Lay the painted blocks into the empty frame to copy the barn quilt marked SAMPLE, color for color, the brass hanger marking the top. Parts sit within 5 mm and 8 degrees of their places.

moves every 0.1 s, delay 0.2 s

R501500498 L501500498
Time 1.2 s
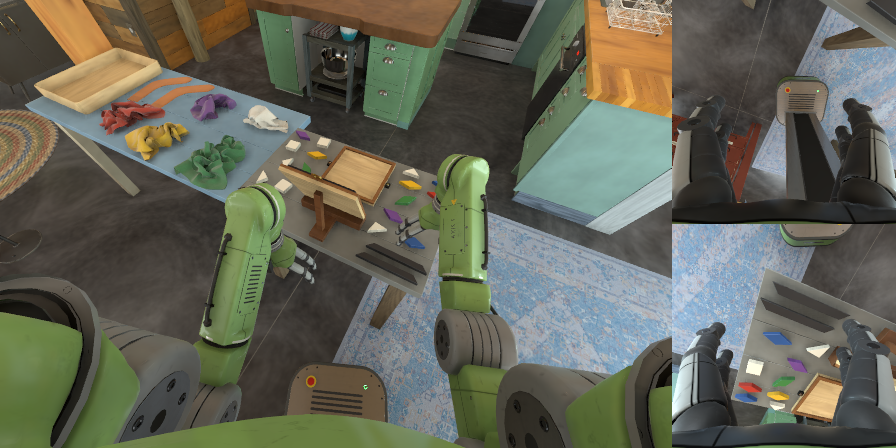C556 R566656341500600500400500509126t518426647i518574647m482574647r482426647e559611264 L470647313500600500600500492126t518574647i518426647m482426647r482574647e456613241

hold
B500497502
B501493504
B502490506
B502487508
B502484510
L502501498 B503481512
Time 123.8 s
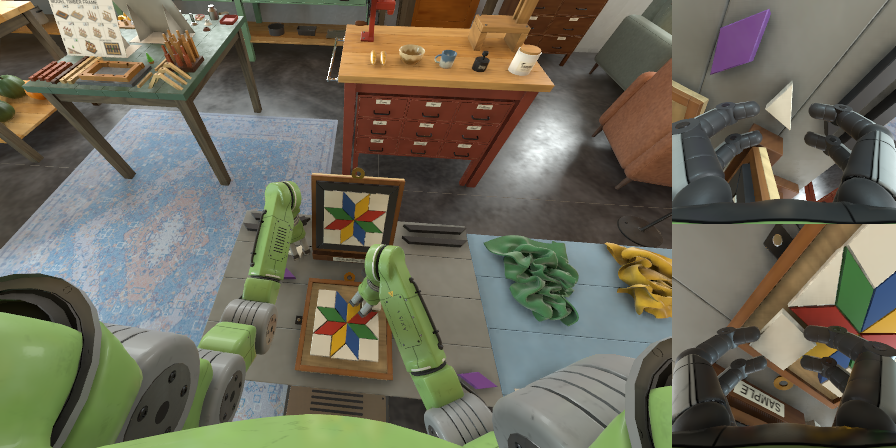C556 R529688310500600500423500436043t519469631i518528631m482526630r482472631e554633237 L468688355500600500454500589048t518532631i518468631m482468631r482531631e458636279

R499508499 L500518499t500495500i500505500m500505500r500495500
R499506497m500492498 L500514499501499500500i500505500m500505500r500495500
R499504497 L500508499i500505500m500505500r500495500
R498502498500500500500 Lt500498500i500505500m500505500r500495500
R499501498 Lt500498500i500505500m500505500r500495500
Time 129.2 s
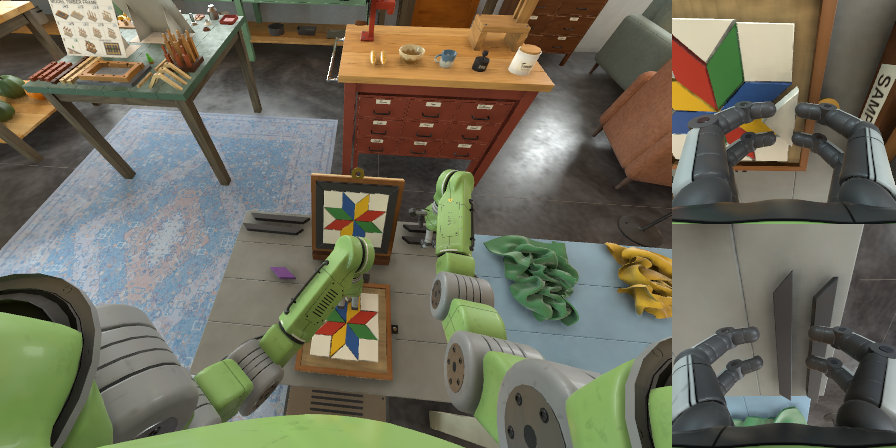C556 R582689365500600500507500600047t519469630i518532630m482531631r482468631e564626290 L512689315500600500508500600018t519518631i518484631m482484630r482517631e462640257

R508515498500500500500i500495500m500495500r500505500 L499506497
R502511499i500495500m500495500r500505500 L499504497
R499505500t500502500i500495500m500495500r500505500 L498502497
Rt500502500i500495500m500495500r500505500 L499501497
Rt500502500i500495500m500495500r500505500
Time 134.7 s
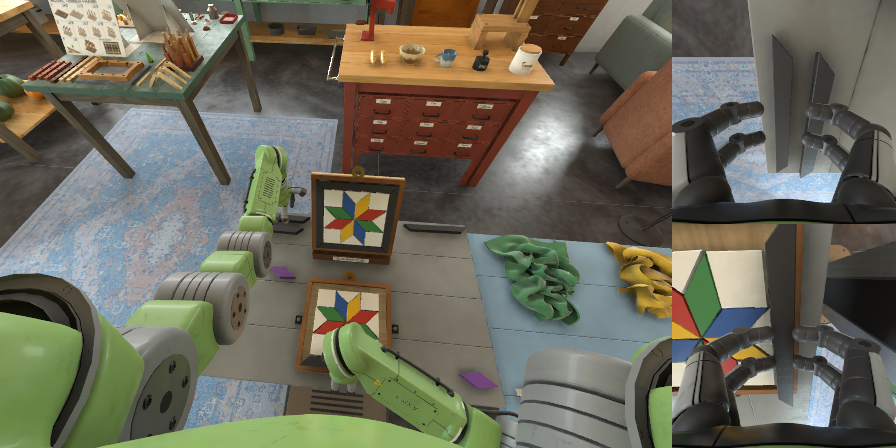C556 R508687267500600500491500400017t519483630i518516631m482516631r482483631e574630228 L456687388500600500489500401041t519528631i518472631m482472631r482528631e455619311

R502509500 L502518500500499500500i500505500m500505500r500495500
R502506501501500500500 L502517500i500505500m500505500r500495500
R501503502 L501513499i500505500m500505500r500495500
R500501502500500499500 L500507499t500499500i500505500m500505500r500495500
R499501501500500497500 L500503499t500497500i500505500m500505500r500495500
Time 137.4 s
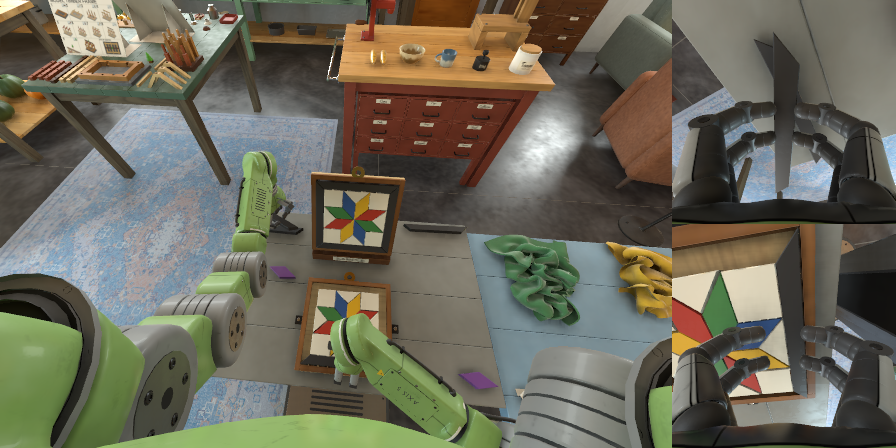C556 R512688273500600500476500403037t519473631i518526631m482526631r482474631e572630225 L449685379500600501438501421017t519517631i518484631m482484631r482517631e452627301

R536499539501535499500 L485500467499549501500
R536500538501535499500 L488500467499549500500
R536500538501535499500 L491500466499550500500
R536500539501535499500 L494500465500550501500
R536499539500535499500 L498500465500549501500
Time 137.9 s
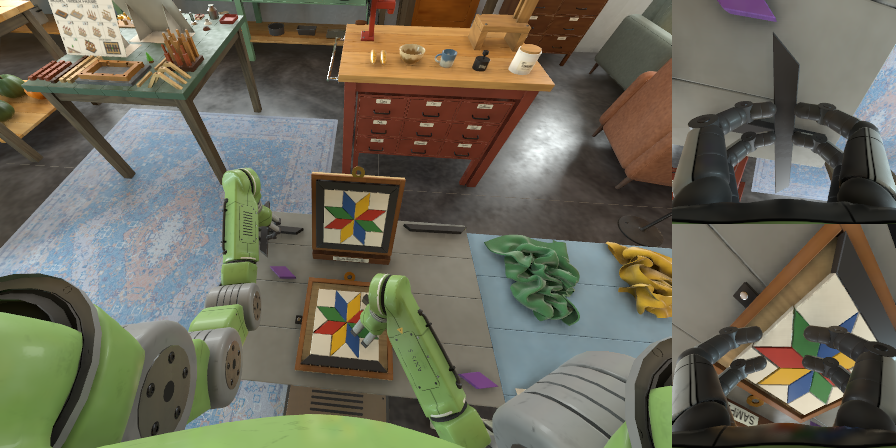C556 R530687293499600500424499435040t519471631i518528631m482528630r482472631e560632223 L441685362501600500400501497017t519517631i518484631m482484631r482517631e450635286

R535499539500534499500 L501500465499549501500
R535499539501534499500 L506500465499549500500
R535500540501535498500 L511501465499549500500
R534499541500535499500 L516500465499549500500
R532499541500535499500 L520500465499549500500
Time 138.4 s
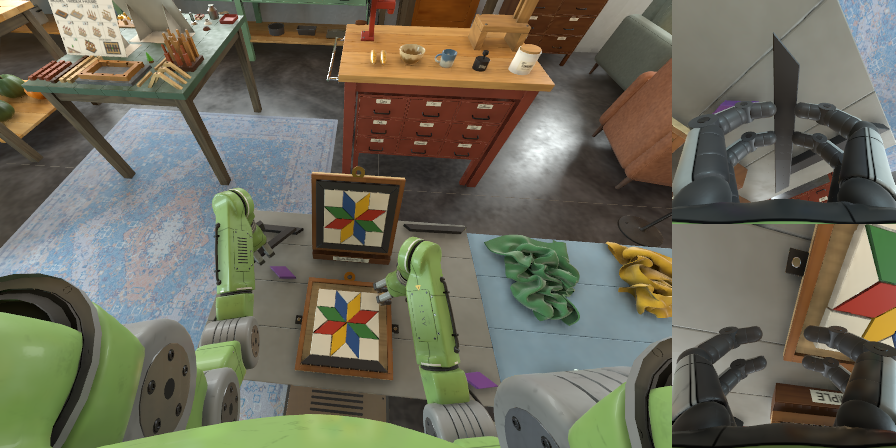C556 R549687314499600500400499492040t519471631i518528631m482528630r482472631e553635238 L440685344500600501435500576017t519517631i518484631m482484631r482517631e452638269

R532499542501535499500 L524500466500548500500
R531499542501535499500 L527500467500548500500
R529498543501534499500 L531500469500548500500
R527499544501534499500 L534501470499548500500
R526499545501535499500 L535502471499548499500
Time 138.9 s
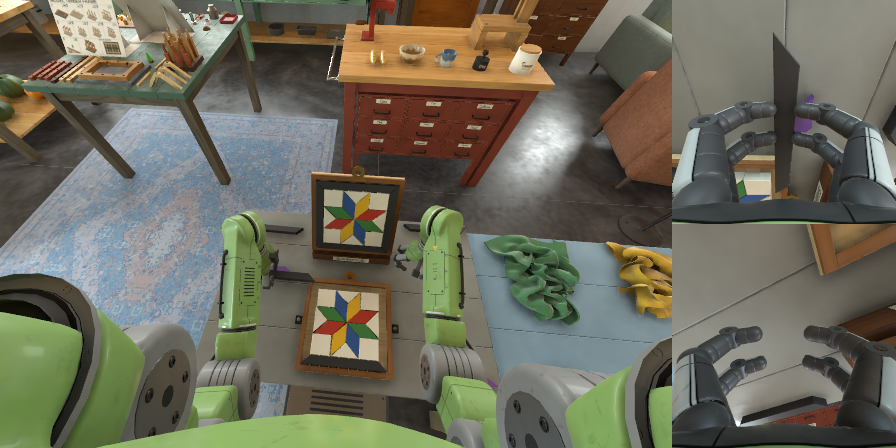C556 R566687336499600499415500552040t519471631i518528631m482528630r482472631e556635260 L451685327500600501517499599017t519517631i518484631m482484631r482517631e454637250

R525499546501535499500 L536501473499547499500
R522498547501535500500 L537501475500547499500i500509496r500488493
R520498547502535500500 L537501476500547499500
R517498544502532499500 L534501478499543499500
R514499539502528499500 L529501481499538499500
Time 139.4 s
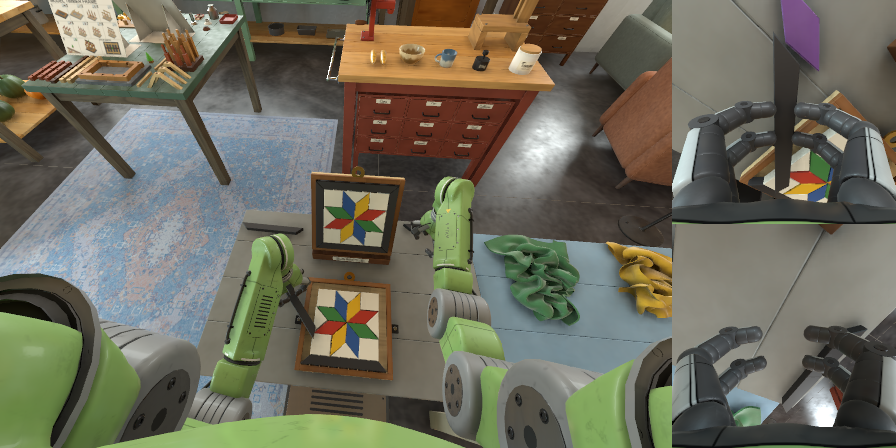C556 R579687359500600499462501592040t519471631i518528631m482528630r482472631e562628285 L470686312499600500586500551017t519517631i518484631m482484631r482517631e452634238

R509499528501520499500 L521501487500528499500
R504498517501512500500 L513501492500517499500
R501498508502505500500 L506500496500508499500
R500499502502502500500
L500499499
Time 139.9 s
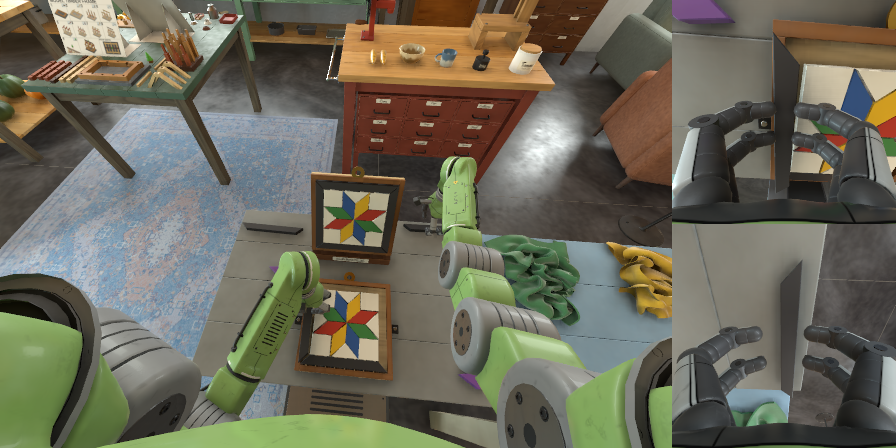C556 R586687376500600499504501600040t519471631i518528631m482528630r482472631e568616302 L483686304499600500600501494017t519517630i518484631m482484631r482517631e447633236

R499499499
hold
hold
hold
hold
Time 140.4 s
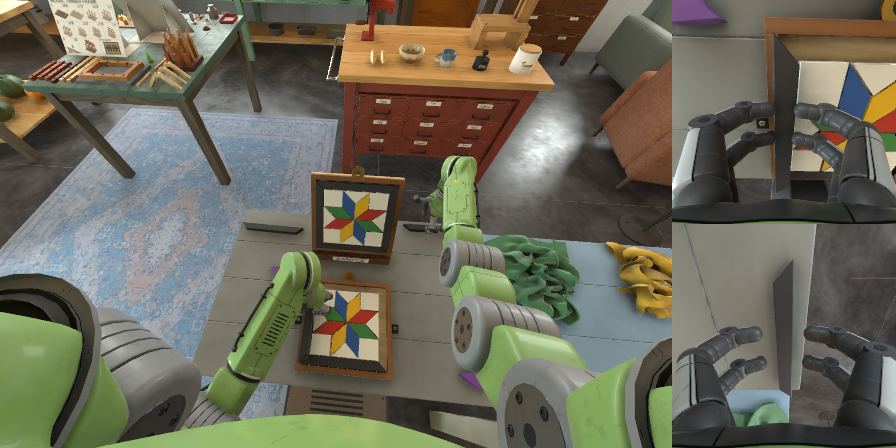C556 R586687378500600500506500600040t519471631i518528631m482528630r482472631e568616303 L484686304500600500600500491017t519517630i518484631m482484631r482517631e447633236

R499498499 L499500499
hold
hold
hold
R499506498t500507500i500495500m500495500r500505500 L500503500
R499513498500501500500 L500506501
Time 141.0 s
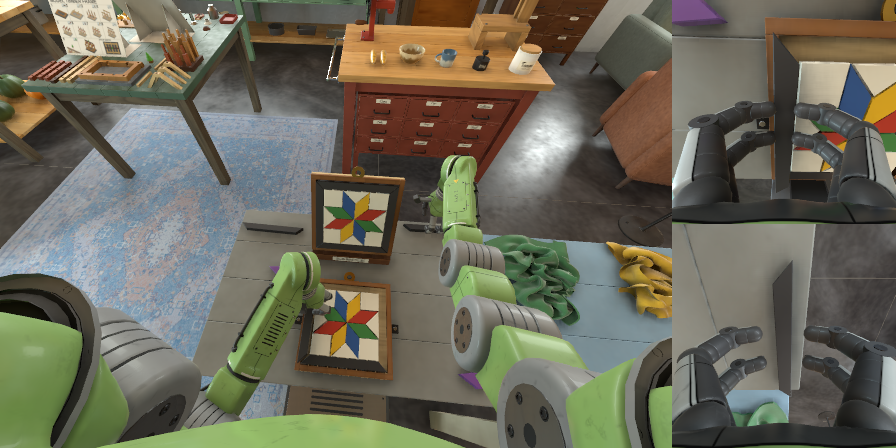C556 R586687378500600500506500600040t519471631i518528631m482528630r482472631e568616303 L483687304500600500600500491017t519517630i518484631m482484631r482517631e447633236

R499518498i500495500m500495500r500505500 L501507501
R499517500i500495500m500495500r500505500 L502505500
R499513499i500495500m500495500r500505500 L502503499
R499508499t500502500i500495500m500495500r500505500 L502501498501500500500
Rt500503500i500495500m500495500r500505500 L501501497503500500500
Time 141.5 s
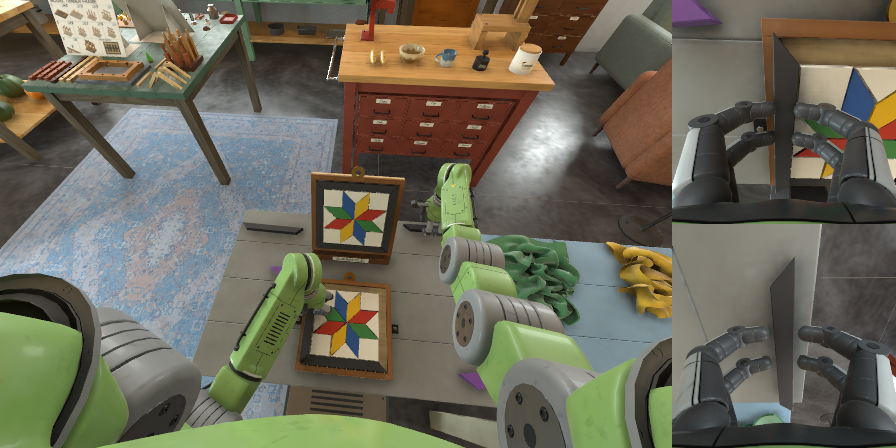C556 R585694378500600500507500600027t519478631i518521631m482521630r482479631e568615304 L484689305500600500600500491017t519517630i518484631m482484631r482517631e448634237

Rt500504500i500495500m500495500r500505500 L500501497504500499500
Rt500504500i500495500m500495500r500505500 L500501496
Rt500504500i500500499m500500499r500501500 L499501495
Rt500499499i500499499m500499499r500502499 L499503496498500501500
Rt500501498i500495497m500495497r500505497 L499505498495500501500
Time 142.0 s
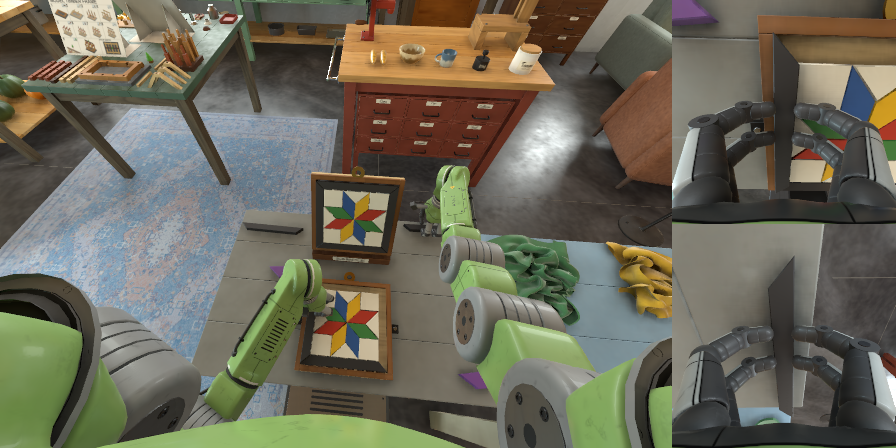C556 R585696378500600500507500600018t519483631i518516631m482516631r482483632e568615304 L485690304501600504600500491017t519517630i518484631m482484631r482517631e446634235

Rt500503497i500492496m500492496r500508495 L499505499
Rt500505498i500490496m500490496r500510495 L499502500
hold
R499499498
Ri500490495 L500500499
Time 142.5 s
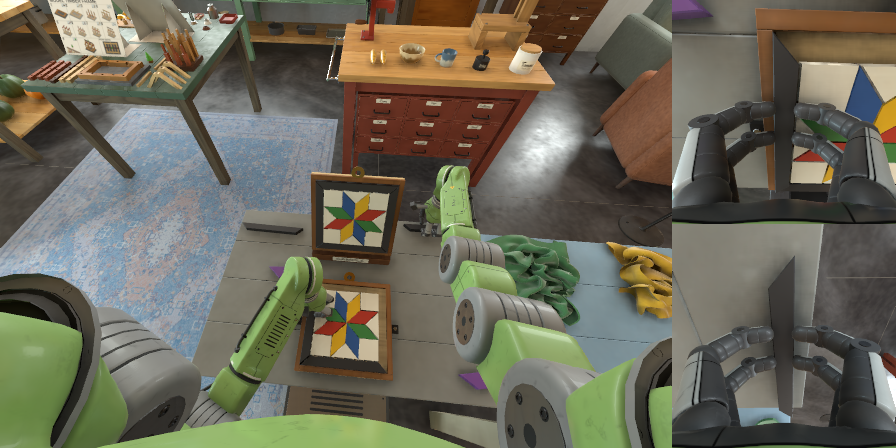C556 R585696377500600500507500600017t519483630i518516631m482516631r482483631e568615304 L484692304500600500600500491017t519517630i518484631m482484631r482517631e447634236

Rm500491495
R500498499 Lt500497499i500507497m500508496r500491495
R500491499 Lt500499500i500503499m500503499r500497499
R500482498500499500500 Lt500501500i500499500m500499500r500501500
R503478492500494499500 L499496499t500502500i500498500m500498500
R507478485500486499500 L499492500t500503500i500497500m500497500r500502500
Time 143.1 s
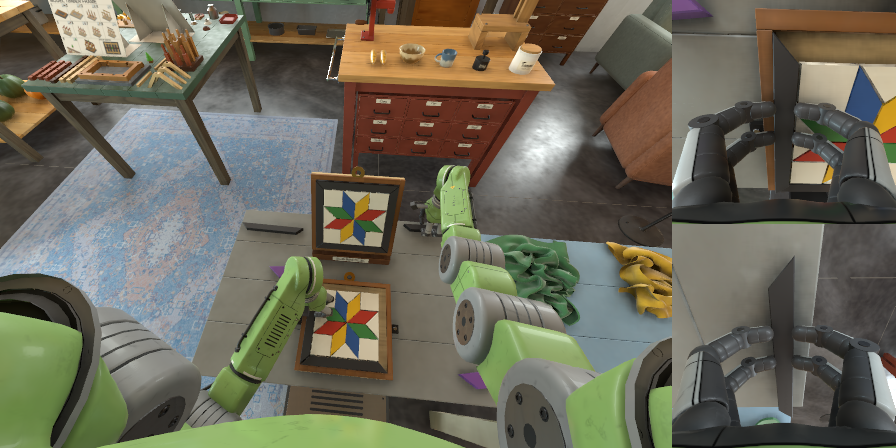C556 R585695378500600500507500600017t519482631i518516631m482516631r482483631e568615304 L485692304500600500600500491017t519517630i518484632m482484631r482517631e447635236

R514483472499473500500 L497489503500498500500t500506500i500493500m500493500r500506500
R519488461499460500500 L494489508500495500500t500510501i500489499m500489499r500511500
R521495455499453500500 L489492516500489500500t500507501i500491499m500491499r500509500
R519498456499451500500 L484494524500485500500t500504500
R516500459499451500500 L481497527500483500500m500498500
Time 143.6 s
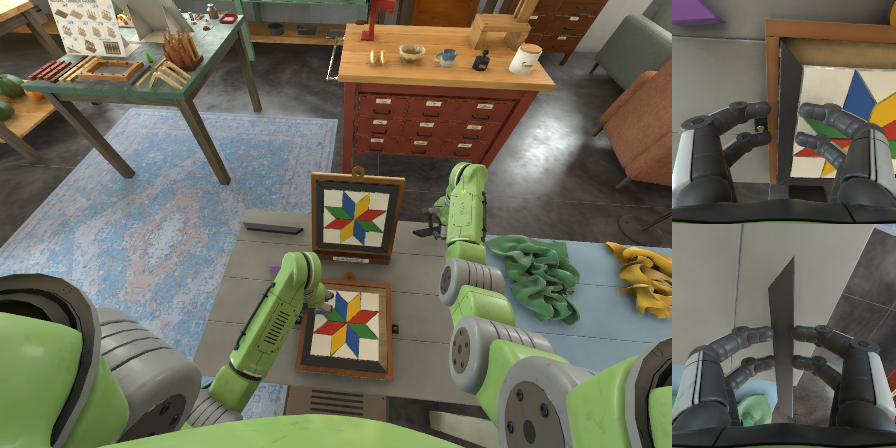C556 R591685367500600501471499596017t519483631i518516631m482516631r482483631e568623293 L483688305500600500600500495031t519524631i518477631m482477631r482523631e448634237

R512500461499450500500 L481499528500483501500
R508500464499449499500 L481500528500483501500
R505500466499449499500e495501475 L481499528501483501500e505502513
R500500469499450499500 L481499528501483500500e505506523
R496499471499450500500e496502487 L481499528501483500500e504504525
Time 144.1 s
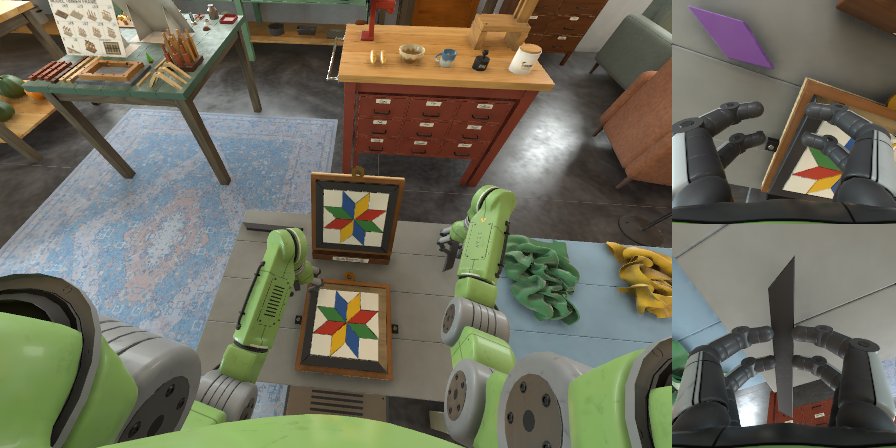C556 R598685347500600501407500537017t519483631i518516631m482516631r482483631e568630275 L474687319500600499597500524041t519528631i518472631m482472631r482528631e453635246

R490500475499450500500 L481500528500483500500
R485499478500450499500 L481499528500483501500
R479501480499449499500 L480500528501483501500
R474499483499449500500 L480499528501484501500
R469499485499450500500 L481499528501483500500
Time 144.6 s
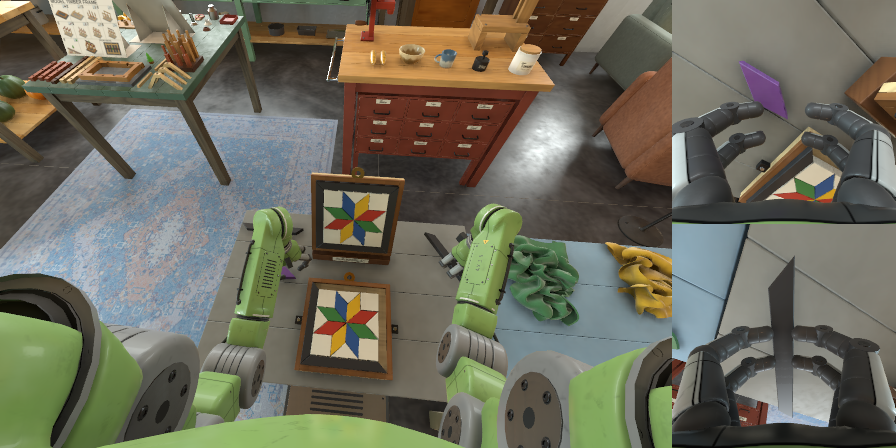C556 R595686333500600501413501450017t519483631i518516631m482516631r482483631e563632263 L464688335501600499585500552041t519528631i518472631m482472631r482528631e455636259

R465499487500451500500 L481499527501483500500
R461500488500451501500 L481499527501483500500
R457500487499451501500e489490480 L481499528500483501500e498499515
R455501486499452500500 L481499528500483501500e495495529
R454501484500453500500 L481499528500483500500
